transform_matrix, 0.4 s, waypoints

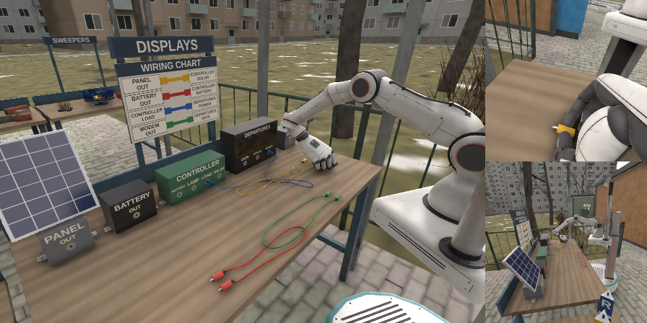R 635 28 -3, 12 -40 -91, -95 -31 1, 0, tips 25 50 153, 26 80 156, 9 62 99, -14 57 88, -30 57 80. Base. Camera -318 756 594, 85 -27 -44, -30 -95 -1
matrix: 0.286 -0.951 0.120 0.635 -0.864 -0.310 -0.397 0.028 0.414 0.010 -0.910 -0.003; gripper: 0.000; thumb: 0.025 0.050 0.153; index: 0.026 0.080 0.156; middle: 0.009 0.062 0.099; ring: -0.014 0.057 0.088; little: -0.030 0.057 0.080
base: 0.000 0.000 0.000

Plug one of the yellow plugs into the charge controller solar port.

matrix: 0.288 -0.951 0.117 0.634 -0.863 -0.310 -0.398 0.029 0.415 0.013 -0.910 0.032; thumb: 0.026 0.054 0.153; index: 0.027 0.077 0.155; middle: 0.009 0.062 0.093; ring: -0.014 0.058 0.082; little: -0.030 0.058 0.075
